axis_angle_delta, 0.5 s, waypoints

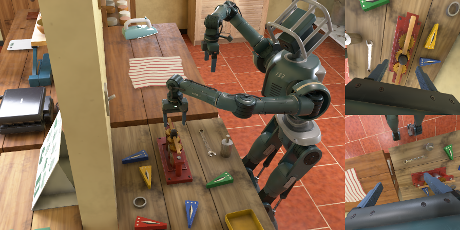R 399 -119 399, 0 0 -100, 0 100 0, 110. L 608 89 224, 0 2 -100, 100 0 0, 73. Base. Camera 875 1459 1269, -15 -80 -58, -98 18 1

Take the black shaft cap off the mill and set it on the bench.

right position: 0.0 0.0 0.0
left position: 0.3 -0.1 -4.2; rotation: -0.65 -0.76 0.01 0.5; gripper: 4.2
base: 0.0 0.0 0.0
